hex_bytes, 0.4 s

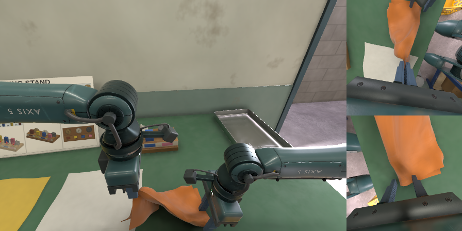R 86 447 217, -25 97 -2, -10 -1 99, 41. L -87 319 209, -1 100 -1, 12 -1 -99, 4. Base. Head -6 31. Camera 471, 0 52 85, 100 0 0

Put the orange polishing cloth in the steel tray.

7FF80081F800800800A13800800800800800800F37800800800800800
